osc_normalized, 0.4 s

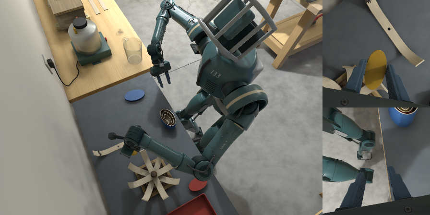R 273 -166 76, -13 55 -83, 97 25 1, 40. L 564 184 141, 20 -16 -97, -65 -76 -1, 35. Base. Camera 512 557 1093, -14 -49 -86, -95 30 -1

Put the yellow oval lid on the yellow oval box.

[0.000, 0.000, 0.000, 0.000, 0.000, 0.000, 0.27, -0.502, -0.288, -0.077, 0.000, 0.002, -0.412, 0.43, 0.000, 0.000, 0.000]
